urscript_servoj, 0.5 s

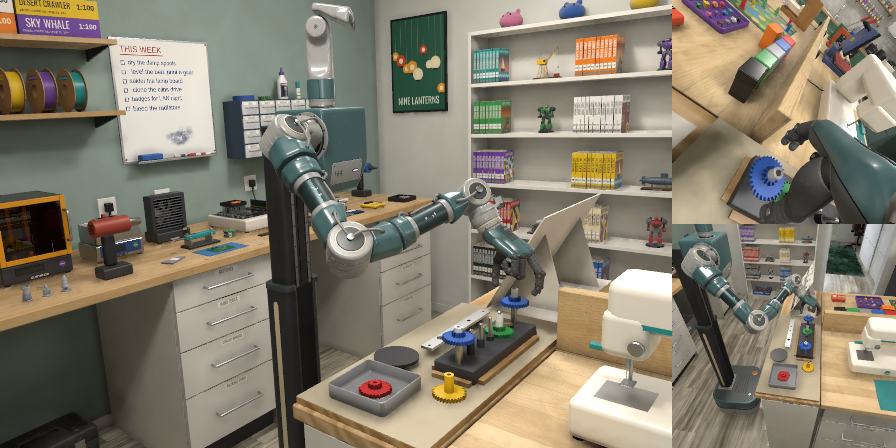R joints 45 17 -58 99 15 -91 61, 566 18 137, -1 0 -100, 100 -9 -1, 81, tips 15 -1 124, 23 95 125, 7 95 125, -10 40 66, -22 39 60. Torso joints 838. Base. Camera 990 -1192 550, -60 78 -20, 80 60 -5
servoj([0.7827, 0.3047, -1.0052, 1.7202, 0.2551, -1.5891, 1.0709])
rq_move(40)
set_thumb([0.015, -0.001, 0.124])
set_index([0.023, 0.095, 0.125])
set_middle([0.007, 0.095, 0.125])
set_ring([-0.010, 0.040, 0.066])
set_little([-0.022, 0.039, 0.060])
set_torso([0.838])
set_base([0.000, 0.000, 0.0000])

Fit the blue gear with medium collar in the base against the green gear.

servoj([0.7369, 0.3049, -1.0246, 1.6727, 0.2145, -1.5137, 1.0818])
set_ring([-0.010, 0.041, 0.065])
set_little([-0.021, 0.039, 0.059])
set_base([0.000, 0.000, 0.0001])
